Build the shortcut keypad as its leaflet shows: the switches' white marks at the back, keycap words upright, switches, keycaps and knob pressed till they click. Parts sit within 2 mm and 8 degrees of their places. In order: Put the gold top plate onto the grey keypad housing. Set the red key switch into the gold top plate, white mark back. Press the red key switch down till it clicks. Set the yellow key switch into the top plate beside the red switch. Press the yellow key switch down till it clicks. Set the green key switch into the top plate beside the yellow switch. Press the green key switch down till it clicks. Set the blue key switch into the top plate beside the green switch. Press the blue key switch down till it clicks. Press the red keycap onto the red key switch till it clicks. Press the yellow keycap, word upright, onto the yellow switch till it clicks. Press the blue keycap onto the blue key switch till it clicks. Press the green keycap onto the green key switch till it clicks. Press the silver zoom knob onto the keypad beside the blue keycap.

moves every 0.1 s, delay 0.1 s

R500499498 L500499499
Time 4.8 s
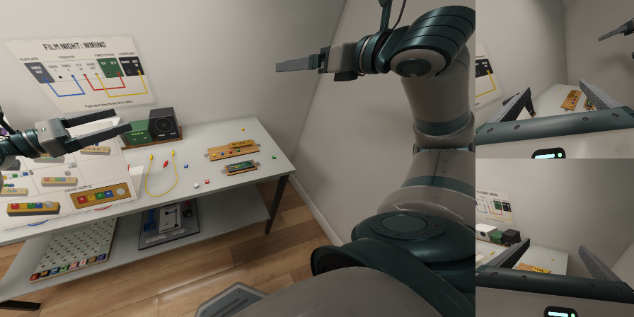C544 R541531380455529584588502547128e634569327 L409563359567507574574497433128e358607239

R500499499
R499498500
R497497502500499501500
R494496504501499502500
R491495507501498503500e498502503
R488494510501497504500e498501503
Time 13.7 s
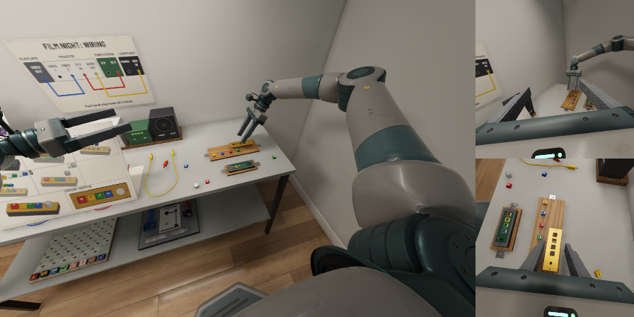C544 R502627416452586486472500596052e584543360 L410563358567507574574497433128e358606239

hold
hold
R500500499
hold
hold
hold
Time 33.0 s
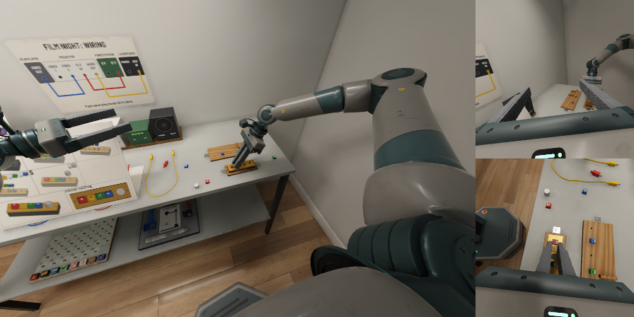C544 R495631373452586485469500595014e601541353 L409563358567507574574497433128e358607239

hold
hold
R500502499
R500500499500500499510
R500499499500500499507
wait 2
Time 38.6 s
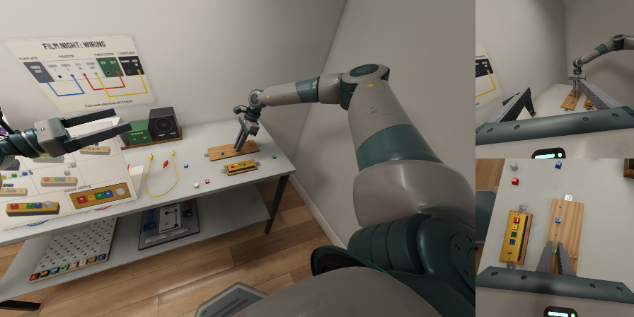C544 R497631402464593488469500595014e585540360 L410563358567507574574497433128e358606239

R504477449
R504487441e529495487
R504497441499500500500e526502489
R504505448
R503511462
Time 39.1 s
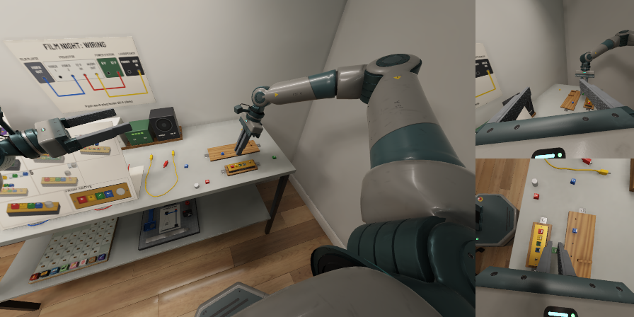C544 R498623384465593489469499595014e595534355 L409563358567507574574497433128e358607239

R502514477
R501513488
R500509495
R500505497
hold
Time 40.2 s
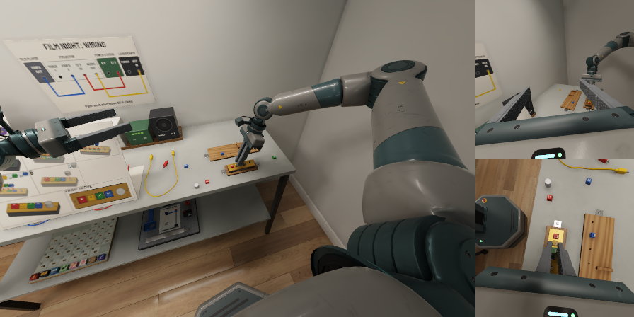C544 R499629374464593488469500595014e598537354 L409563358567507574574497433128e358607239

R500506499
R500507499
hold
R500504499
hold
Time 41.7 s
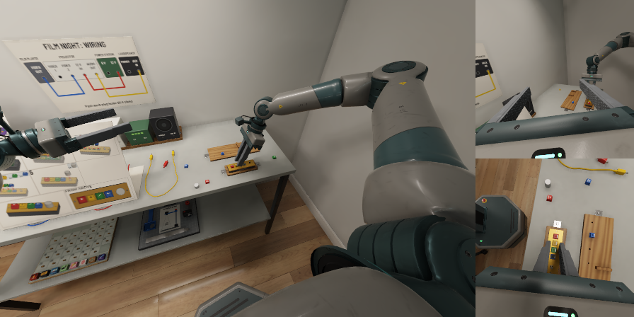C544 R499628375464593488469500595021e599537354 L409563358567507574574497433128e358607239

hold
hold
R500499499500500500479
hold
hold
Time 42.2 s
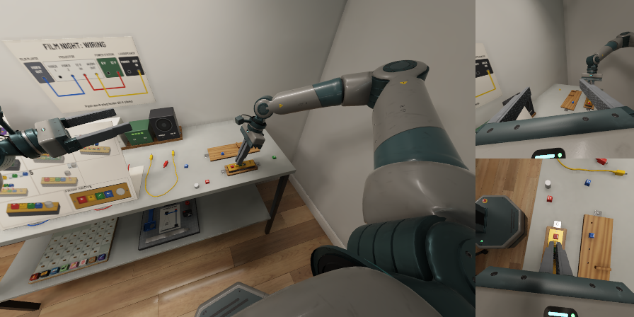C544 R499627374464593488469500595000e599537354 L409563358567507574574497433128e358607239

hold
R500501499
R500504499
R500507499
R500508499e494501503
R501508499
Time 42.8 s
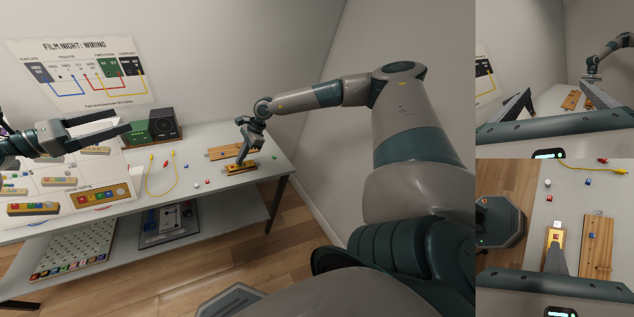C544 R499629375464593488469500595000e598537354 L409563358567507574574497433128e358607239

R501510499
R501511499
hold
hold
hold
R501503499
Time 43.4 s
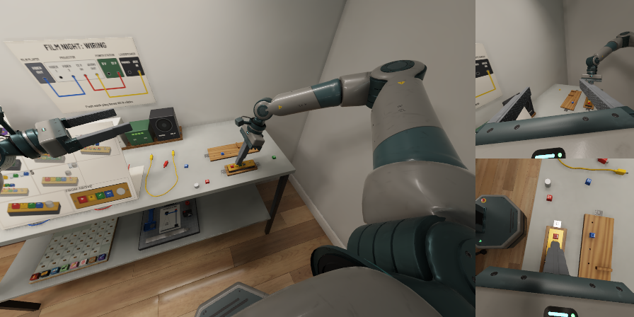C544 R499629375464593489469500595000e598537355 L409563359567507574574497433128e358607240

R500496500500501500523
R495490505500501501500
R487484513499500503500
R475481524499500504500
R465486535499500506500
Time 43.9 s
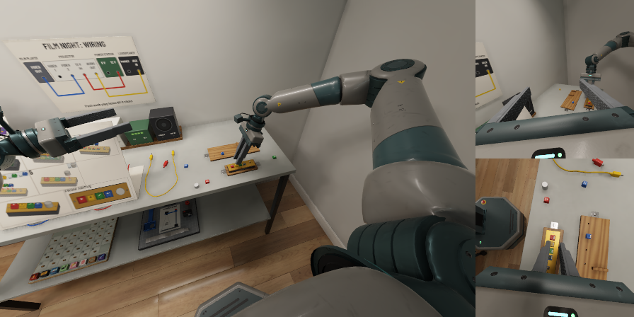C544 R497626377463592488470500595023e597536354 L409563358567507574574497433128e358606239

R458494542498500507500e458511519
R456501544498501507500
R461511538499501507500
R470520529499501506500
R482524518
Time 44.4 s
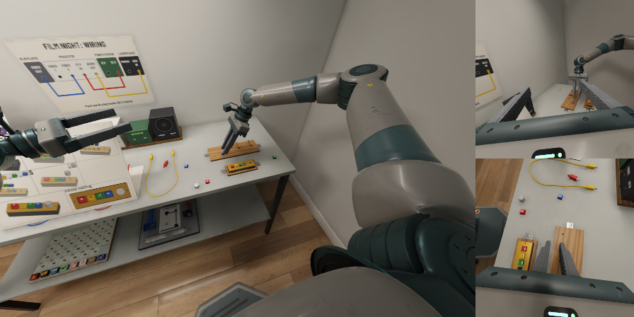C544 R481626393455588485470501595023e583540360 L410563358567507574574497433128e358606239

R491522509
R497516503
R499509500
hold
hold
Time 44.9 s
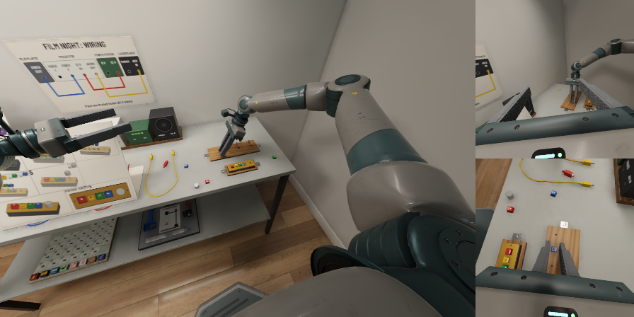C544 R478633396453587485470500595023e578547362 L410563358567507574574497433128e358606239

hold
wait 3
R500499499500500500477
hold
hold
hold
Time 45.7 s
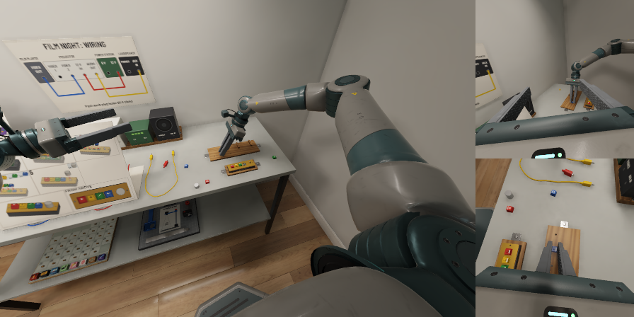C544 R478634396453587485470500595014e578547363 L410563358567507574574497433128e358607239

R502492499
R503479498
R512469491
R526466479e532480488
R541473467e547483482
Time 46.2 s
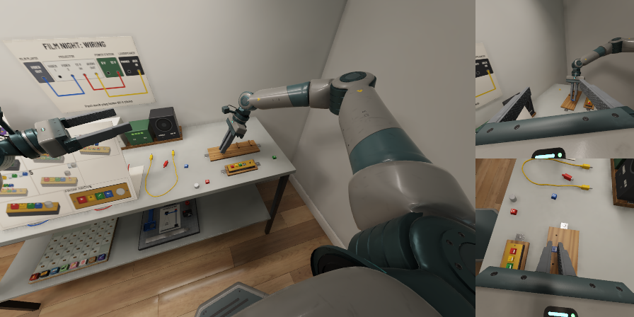C544 R480628395453587485470500595014e580545362 L410563358567507574574497433128e358607239

R551483460e558490476
R554494458499499500500e557496474
R552502459
R542509466
R529514476
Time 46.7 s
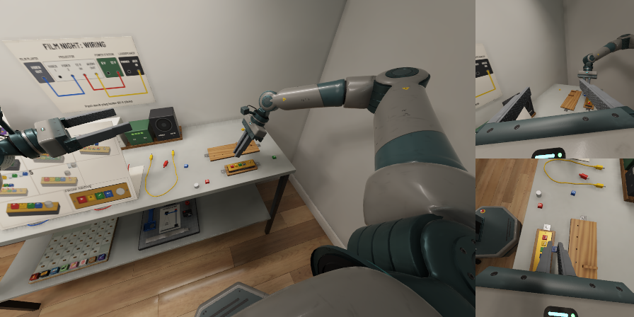C544 R499623381452587486470499595014e601540353 L409563358567507574574497433128e358606239

R516515486
R507512493
R502508497
hold
hold
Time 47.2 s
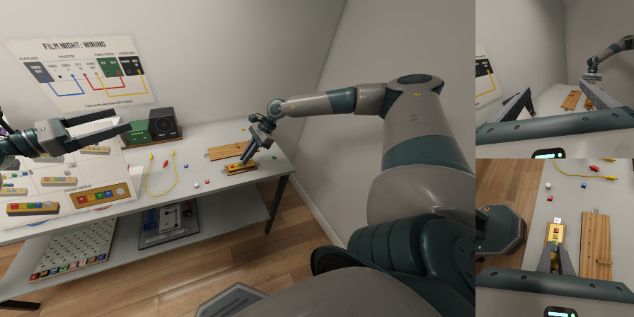C544 R504628376453587484470501595014e608543349 L409563358567507574574497433128e358606239

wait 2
R500502499
R500504498
R500505498
R500505499
R500506499
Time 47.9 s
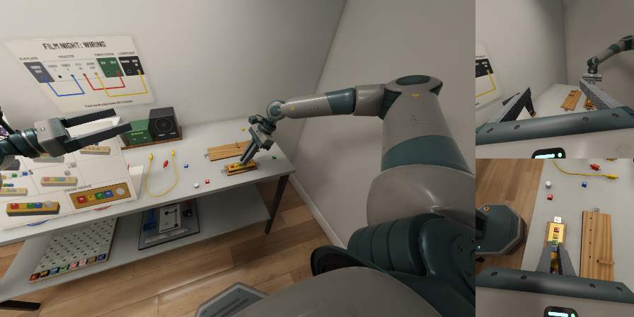C544 R504629376453587485470500595014e608544349 L409563358567507574574497433128e358606239

R500507499
hold
R501504499
hold
R501504499500500500500
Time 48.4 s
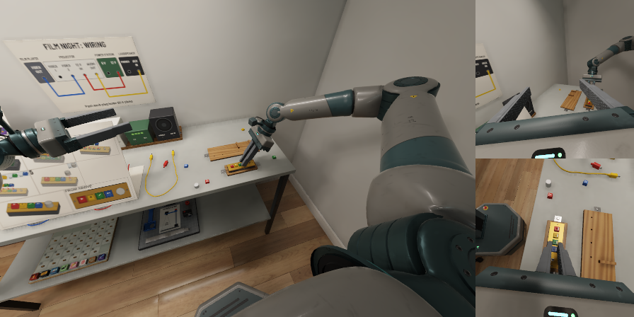C544 R504631377453587485470500595014e608545350 L409563358567507574574497433128e358606239

hold
hold
R501501499
R501500499500500499510
R501499499500500499507
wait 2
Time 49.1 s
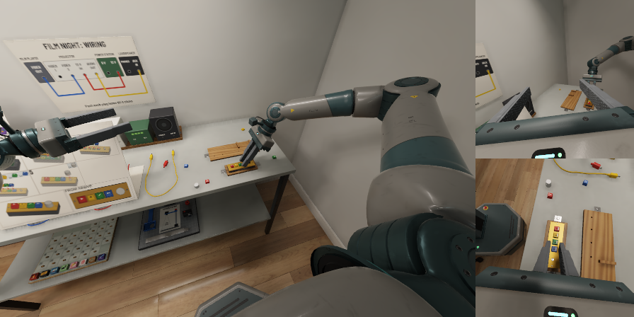C544 R504631376453587485469500595021e608545350 L409563359567507574574497433128e358606239

R500498499
R499492498
R498486498
R498485498
hold
hold
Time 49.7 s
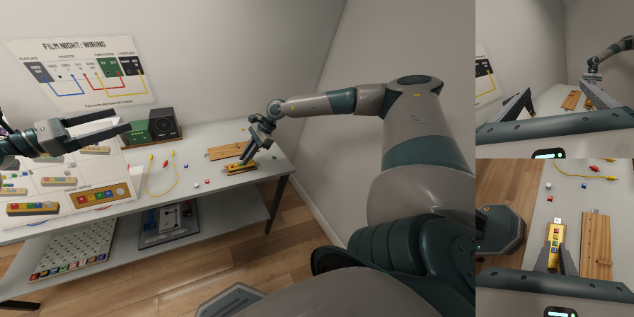C544 R504627376453587485470500595021e609543349 L409563358567507574574497433128e358606239

hold
R500499500500500500479
hold
R500499499
hold
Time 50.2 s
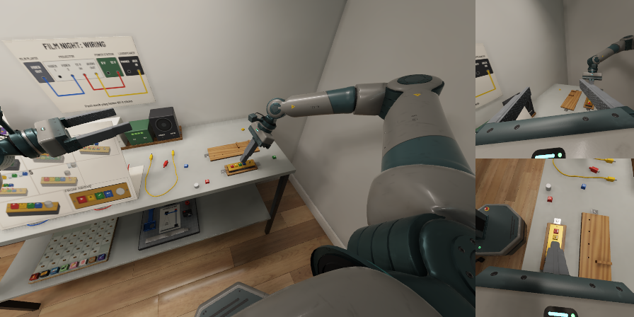C544 R504627376453587485469500595000e609543349 L409563358567507574574497433128e358606239

hold
R500502499
R500506499
R500508499e496502503
R500509499e496502503
R501509499e495500503
R501511499e496504503
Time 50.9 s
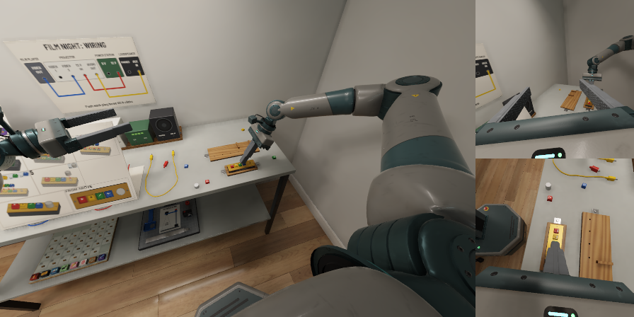C544 R504629377453587485470500595000e608544350 L409563358567507574574497433128e358607239

Re497502502
hold
hold
hold
hold
R500503499
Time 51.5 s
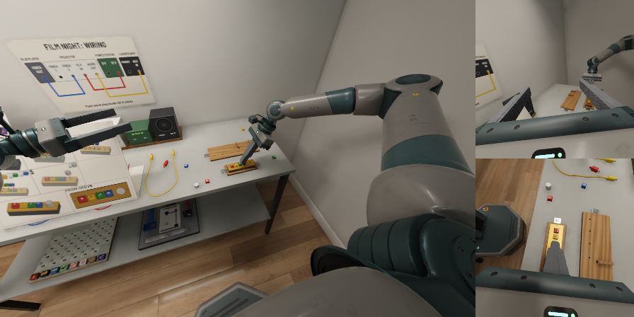C544 R504628377452586485470500595000e608543350 L409563359567507574574497433128e358607240

R499496498500500499524
R491488494
R480481488
R464479479501500499500
R450484471501501499500
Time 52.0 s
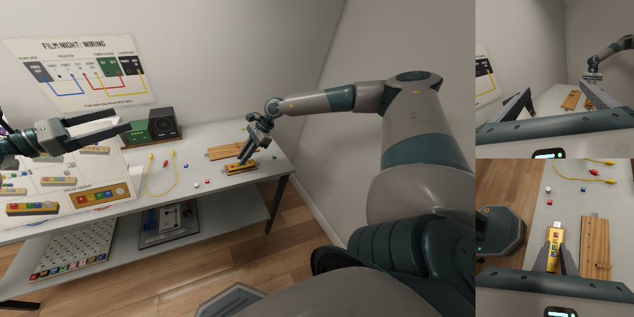C544 R500625374453587485470500595024e607542350 L409563358567507574574497433128e358606239

R440490466501501498500e451480522
R436496464e443479523
R435501464501501499500
R438507464501501499500
R447517470
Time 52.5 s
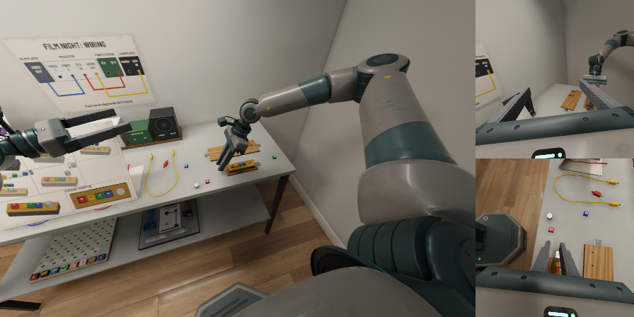C544 R477623361455588486471500596024e589534357 L409563358567507574574497433128e358607239

R460528476500501500500
R476533485500501500500e464510510
R489530492
R497520496
R500511498
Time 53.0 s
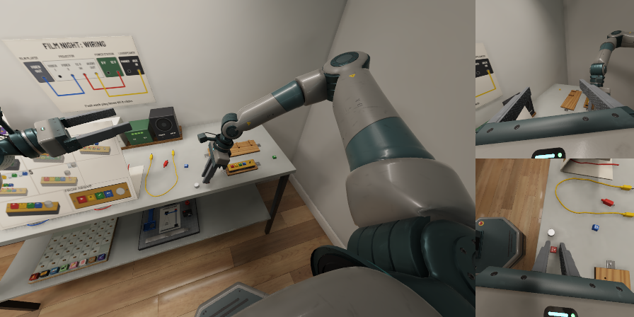C544 R464633354456589487472500596024e571534362 L410563358567507574574497433128e358606239

hold
hold
hold
hold
R500499499500500500476
hold
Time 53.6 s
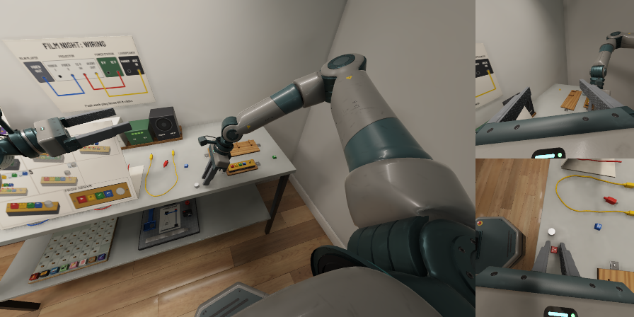C544 R464635354455589487472500596024e570536363 L410563358567507574574497433128e358606239

hold
hold
R501492500
R501479500
R509468505
R524462514500499500500
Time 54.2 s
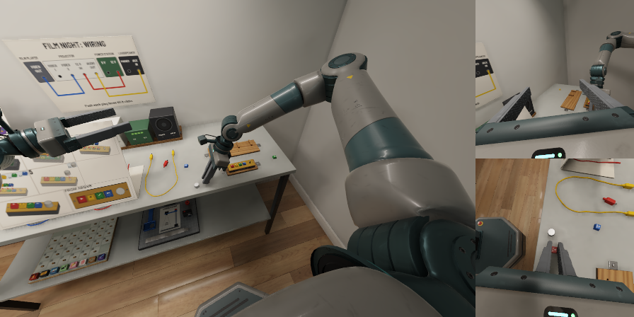C544 R464633354455589487472500596015e570535363 L410563358567507574574497433128e358606239

R539467524
R550477532e551504486
R555490534500499500500e548510486
R553498533500499500500e544512486
R545504528
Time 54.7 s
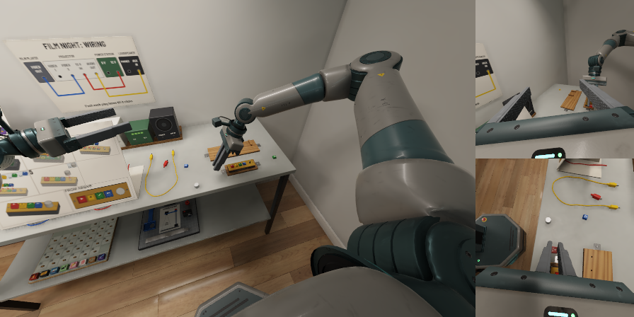C544 R478622363455588487471500596015e587534358 L409563358567507574574497433128e358606239

R532509519500499499500
R519511511
R509509504
R503506502
R501503500
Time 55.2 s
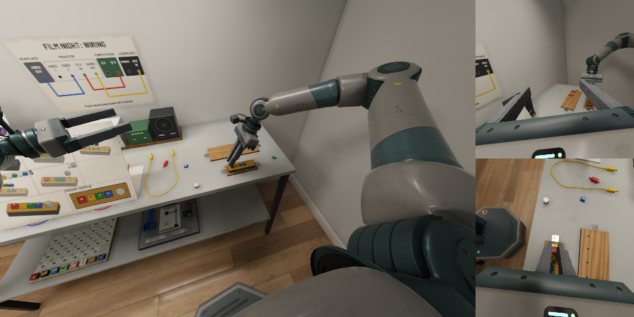C544 R490626371456589486470500595015e597538355 L409563358567507574574497433128e358606239

hold
hold
hold
R500502499
R500504499
R500505499
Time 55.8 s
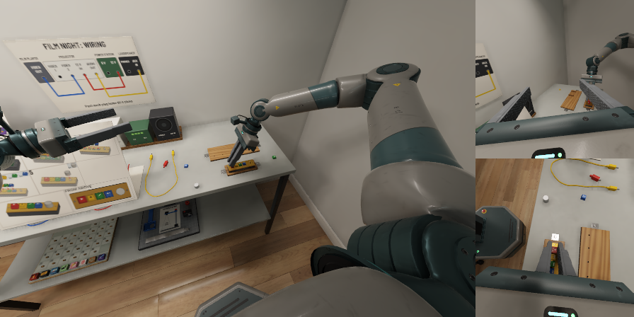C544 R491627372456589486470500595015e597539355 L409563358567507574574497433128e358606239

R500505499
R500506499
R500506499
R500506499
R500506499
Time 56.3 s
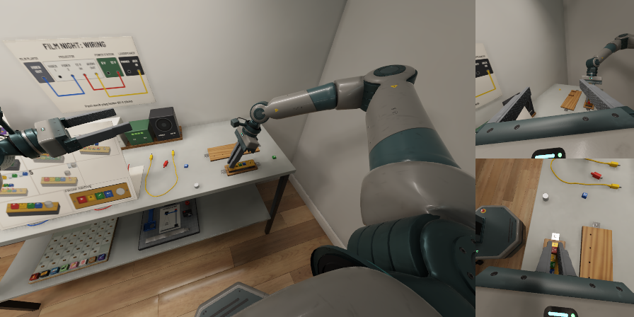C544 R490629372456589486470500595015e596540356 L409563358567507574574497433128e358606239

R501508499
R501509499500500500500
hold
hold
hold
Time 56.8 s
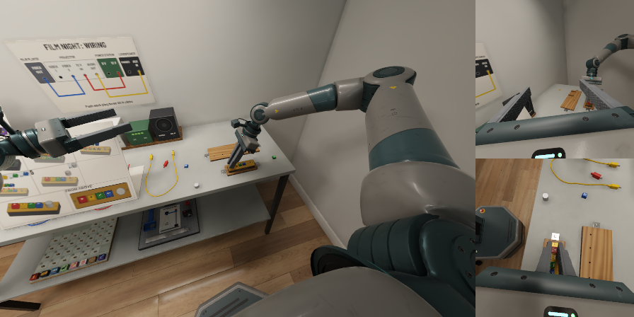C544 R490630372455588487470499595015e596541356 L409563359567507574574497433128e358607240

R500504499
R500500499500500499510
R500500499500500499507
R500499499
hold
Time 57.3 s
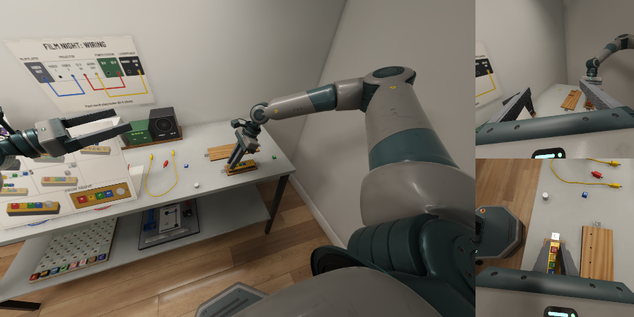C544 R490630372456589486470500595022e596540356 L409563359567507574574497433128e358607239

R501495498
R501486503500503501500
R502476510500508501500e504487496
R505471528500514502503
R508473545500519502500
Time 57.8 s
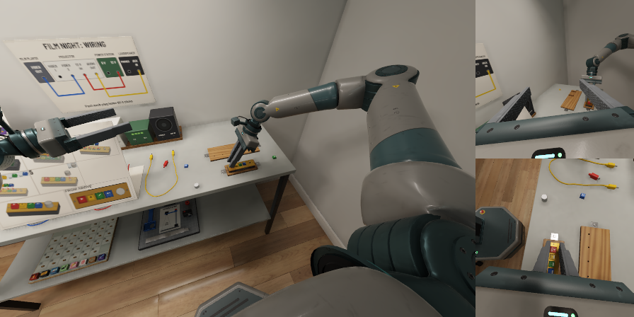C544 R491627373455588488473500596022e597539355 L409563358567507574574497433128e358606239

R510481560501522502500
R511489568501523502500
R512495571501524502500
R513498572501524502500e488501506
R513499572501524502500
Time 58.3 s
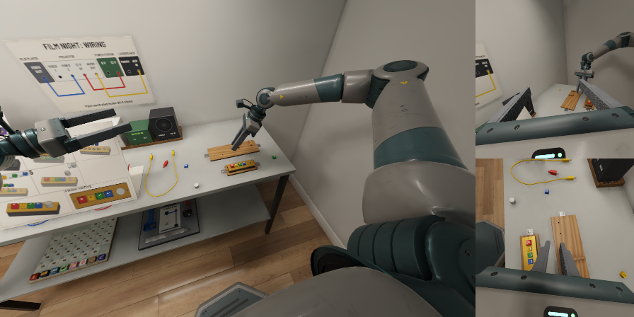C544 R494620395451587501501499600025e598537354 L409563358567507574574497433128e358606239

R513499571501524502500
R513499571501525502500
R513499572502525502500
R514499572502525502500
R513500571502524502500
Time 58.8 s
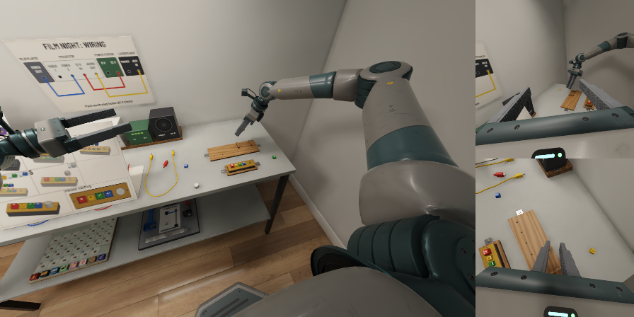C544 R499620424452586517533500594025e592538357 L409563358567507574574497433128e358606239

R513505570502525502500e464510514
R512513566502524502500e460515515
R511526553502522502500e464519513
R508537536502518501500
R505537519501512501500
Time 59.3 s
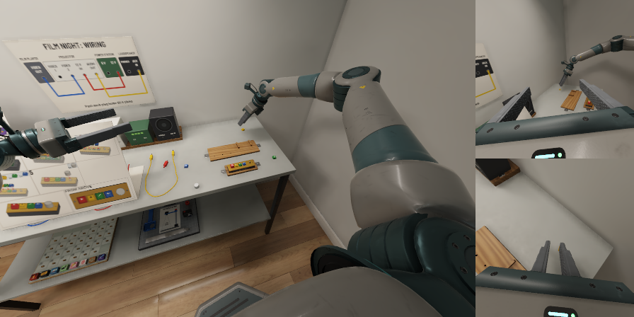C544 R503623451458584533562500579025e580543362 L410563358567507574574497433128e358606239

R502531508501507500500
R501521502
hold
hold
hold
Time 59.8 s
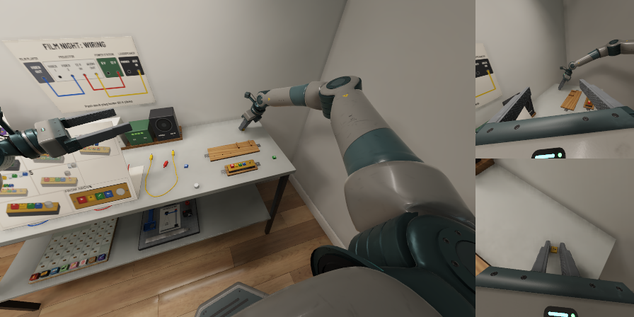C544 R505635456461584538570500571025e575549363 L410563358567507574574497433128e358607239

hold
R500499499
R500499500501501500475
hold
hold
R500498499500500500500
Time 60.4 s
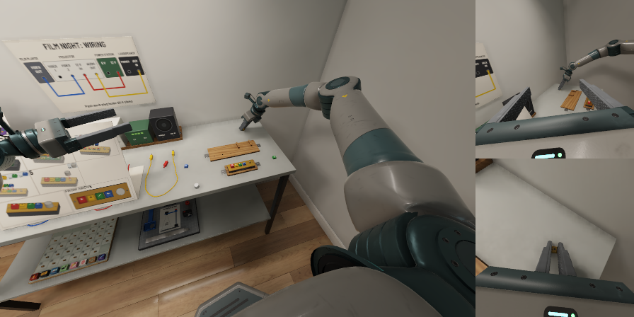C544 R504636457461584539571500571016e575549363 L410563358567507574574497433128e358607239

R500496498
R500486498500499500500
R499473496500497500500
R498460486500490500500
R496454471500484500500
